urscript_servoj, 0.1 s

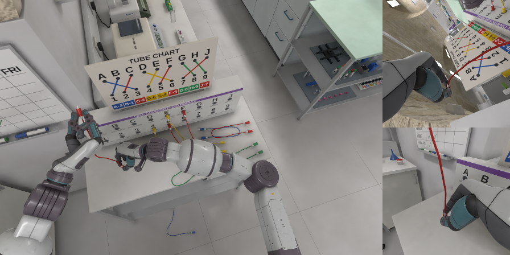R joints 117 15 -71 84 76 -55 43, 805 259 1000, -19 45 -87, 83 54 10, 1, tips 21 41 153, 24 71 155, 9 55 91. L joints 169 65 -112 106 79 -5 -60, 840 273 1401, 99 1 16, 0 100 -6, 0, tips 21 -43 153, 24 -72 156, 9 -55 81. Torso joints 304. Base. Camera 427 47 2002, 42 -13 -90, -29 -96 0
servoj([2.0462, 0.2535, -1.2455, 1.4719, 1.3341, -0.9626, 0.7564]) # right
rq_move(252) # right
set_thumb([0.021, 0.041, 0.153]) # right
set_index([0.024, 0.071, 0.155]) # right
set_middle([0.009, 0.055, 0.091]) # right
servoj([2.9583, 1.1381, -1.9503, 1.8424, 1.3736, -0.0885, -1.0436]) # left
rq_move(255) # left
set_thumb([0.021, -0.043, 0.153]) # left
set_index([0.024, -0.072, 0.156]) # left
set_middle([0.009, -0.055, 0.081]) # left
set_torso([0.304])
set_base([0.000, 0.000, 0.0000])

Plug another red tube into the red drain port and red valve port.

servoj([2.0468, 0.2539, -1.2466, 1.4737, 1.3302, -0.9618, 0.7571]) # right
rq_move(255) # right
set_thumb([0.022, 0.051, 0.151]) # right
set_index([0.026, 0.060, 0.152]) # right
set_middle([0.009, 0.054, 0.087]) # right
servoj([2.9598, 1.1396, -1.9525, 1.8434, 1.3759, -0.0877, -1.0459]) # left
set_thumb([0.022, -0.051, 0.151]) # left
set_index([0.025, -0.065, 0.154]) # left
set_base([0.000, 0.000, 0.0001])
